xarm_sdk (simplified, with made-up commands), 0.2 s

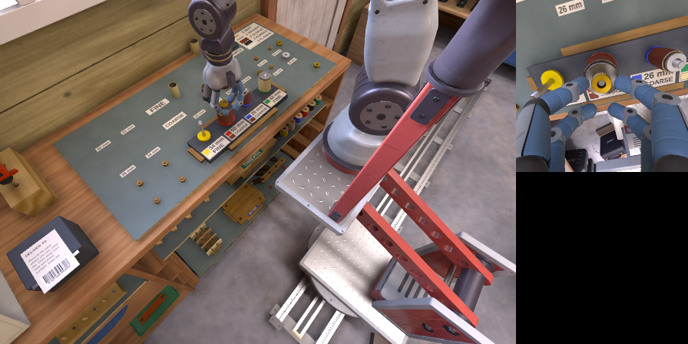R 627 138 935, 0 0 -100, -22 -98 0, 29, tips 18 -22 147, 18 23 146, -18 15 144, -18 -15 144. Base. Camera 228 465 1444, 32 -38 -87, -75 -66 1
arm.set_servo_cartesian([627.3, 138.2, 934.8, 179.8, 0.2, -12.8])
arm.set_gripper_position(195)
arm.move_thumb(18.4, -22.2, 146.8)
arm.move_index(18.4, 22.7, 146.4)
arm.move_middle(-18.4, 15.0, 144.2)
arm.move_ring(-18.4, -14.8, 144.3)
base.move(0.0, 0.0, 0.0)

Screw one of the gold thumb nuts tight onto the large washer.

arm.set_servo_cartesian([627.4, 129.7, 935.3, 179.8, 0.2, 15.6])
arm.set_gripper_position(186)
arm.move_thumb(18.4, -21.9, 146.8)
arm.move_index(18.4, 21.6, 146.3)
arm.move_middle(-18.4, 20.5, 146.1)
arm.move_ring(-18.4, -20.5, 146.0)
